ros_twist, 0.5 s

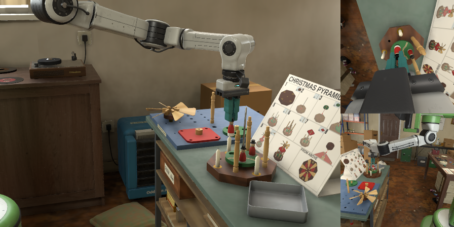R 877 15 172, 1 0 -100, 88 47 0, 10. Base. Camera 752 -1244 571, -5 95 -30, 100 6 1

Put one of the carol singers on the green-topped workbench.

twist: {linear: {x: -0.072, y: 0.178, z: -0.076}, angular: {x: 0.00, y: 0.00, z: -1.15}}
gripper: {position: 0.000}
cmd_vel: {linear: {x: 0.000, y: 0.000}, angular: {z: 0.000}}
